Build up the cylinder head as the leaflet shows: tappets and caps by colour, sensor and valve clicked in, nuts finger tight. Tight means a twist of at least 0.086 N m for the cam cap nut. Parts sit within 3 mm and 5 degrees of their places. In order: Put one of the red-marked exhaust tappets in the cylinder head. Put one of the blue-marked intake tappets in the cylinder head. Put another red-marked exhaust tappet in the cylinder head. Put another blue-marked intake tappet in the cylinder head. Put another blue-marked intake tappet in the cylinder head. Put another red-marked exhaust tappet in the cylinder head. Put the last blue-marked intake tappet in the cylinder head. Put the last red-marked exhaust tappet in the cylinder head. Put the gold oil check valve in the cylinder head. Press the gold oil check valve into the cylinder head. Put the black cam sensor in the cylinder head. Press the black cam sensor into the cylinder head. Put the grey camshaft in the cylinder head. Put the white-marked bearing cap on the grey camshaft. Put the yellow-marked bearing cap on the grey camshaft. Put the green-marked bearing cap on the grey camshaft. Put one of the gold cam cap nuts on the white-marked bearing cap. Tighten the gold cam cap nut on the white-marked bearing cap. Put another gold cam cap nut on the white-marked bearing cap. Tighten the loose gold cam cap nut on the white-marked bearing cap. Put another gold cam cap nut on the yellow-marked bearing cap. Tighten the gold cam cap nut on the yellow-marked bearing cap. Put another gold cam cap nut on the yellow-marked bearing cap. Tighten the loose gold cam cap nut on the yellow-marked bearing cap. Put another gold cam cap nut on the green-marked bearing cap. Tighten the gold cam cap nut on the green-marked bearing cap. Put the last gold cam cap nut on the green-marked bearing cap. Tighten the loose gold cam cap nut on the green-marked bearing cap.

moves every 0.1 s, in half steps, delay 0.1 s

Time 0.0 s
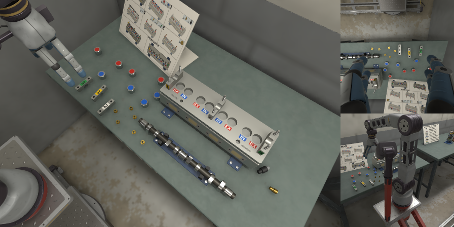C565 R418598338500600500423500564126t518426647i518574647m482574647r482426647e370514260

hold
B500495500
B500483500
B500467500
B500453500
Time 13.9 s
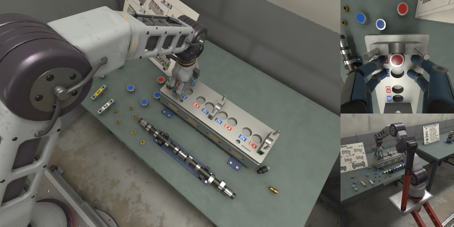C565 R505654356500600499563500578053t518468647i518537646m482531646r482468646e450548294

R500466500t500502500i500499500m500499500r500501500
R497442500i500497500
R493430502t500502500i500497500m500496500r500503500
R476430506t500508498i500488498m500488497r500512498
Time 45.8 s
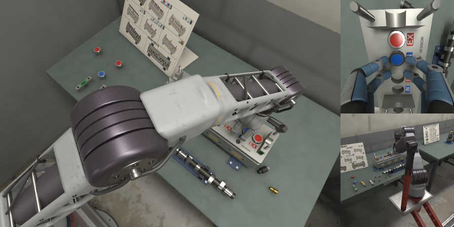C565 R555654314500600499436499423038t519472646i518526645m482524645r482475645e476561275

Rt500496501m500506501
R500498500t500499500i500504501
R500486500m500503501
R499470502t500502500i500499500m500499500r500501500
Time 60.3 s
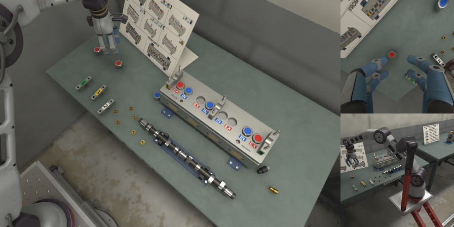C565 R431648402500600499507499400043t519470647i518530646m482530646r482471646e414553316

R479592516
R489578507
R497556500
R500538500
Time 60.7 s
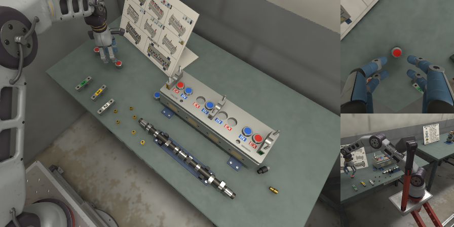C565 R425667406500600499512499401043t519470647i518530646m482530646r482471646e412563324

R502516501
R500506500
hold
hold
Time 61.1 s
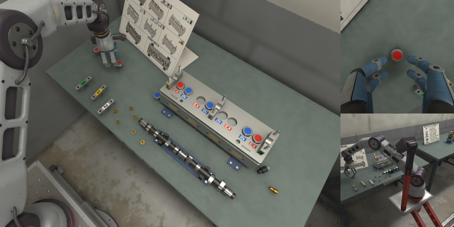C565 R424673406500600500512500401043t519470647i518530646m482530646r482471646e412565325

R500510500
R500522500
R500530500
R500526500t500502500i500499500m500498500r500501500
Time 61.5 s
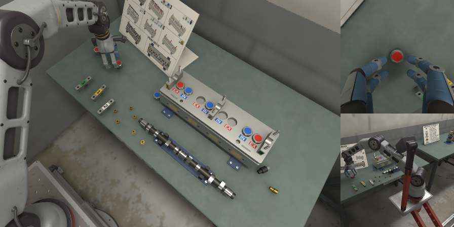C565 R424676406500600500512500401043t519470647i518530646m482530646r482471646e412566326

R500522500t500505500i500495500m500495500r500505500
R500518500t500508500i500492500m500492500r500508500
R500510500t500510500i500489500m500490500r500510500
Rt500505500i500490500m500490500r500509500
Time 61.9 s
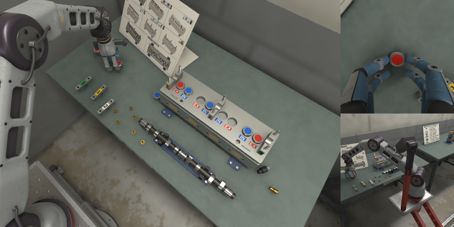C565 R424680406500600500512500401032t519476647i518525647m482524647r482476646e412569327

Rt500499499i500501499m500495500r500504500
Rt500503499i500497499m500499500r500500501
Rt500511497i500488496m500492497r500508497
Rt500517495i500478493m500483493r500517493
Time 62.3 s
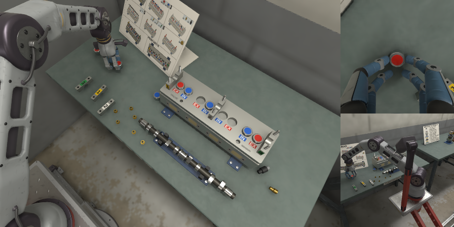C565 R424680406500600500512500401031t519477647i518525647m482518646r482482647e412569327

R500498500t500520493i500471489m500478490r500522490
R500484500m500485493r500515493
R501466498t500520492
R501440498
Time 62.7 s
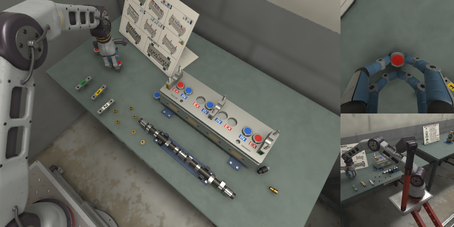C565 R424678406500600500512500401028t519479647i518523647m482505642r482494642e412568327

R505420497
R515396492500502500500
R524386484498506499500
R539386472498510499500
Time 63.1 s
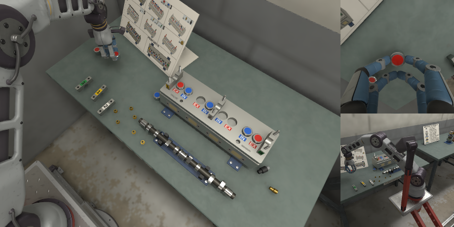C565 R427660405500600500510500401028t519479647i518524647m482505642r482494642e412560322

R554394464500512500500
R571406453500516500500
R580420445500518500500
R591434438500520500500
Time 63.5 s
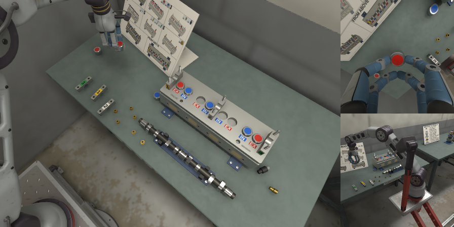C565 R439638396500600500500500400028t519479647i518524647m482505642r482494642e416548311

R598444436500522500500
R601456433497522500500
R602468431497522500500
R603476430498524499500
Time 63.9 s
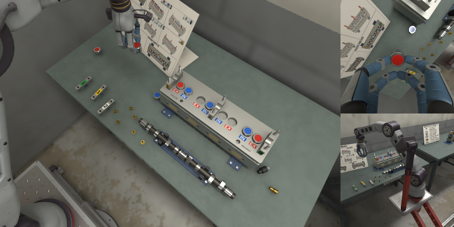C565 R460627383500600500485500401028t519479647i518524647m482505642r482494642e424540300

R606482430500524500500
R606490430500524500500
R607498428498524499500
R606506430498524499500
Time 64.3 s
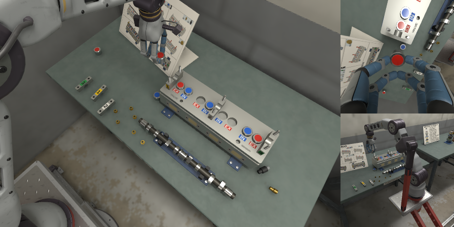C565 R482624368499600500467500406028t519479647i518524647m482505642r482494642e432538292

R606516430500524500500
R603528430500522500500
R598538433498522499500
R582554446498518499500
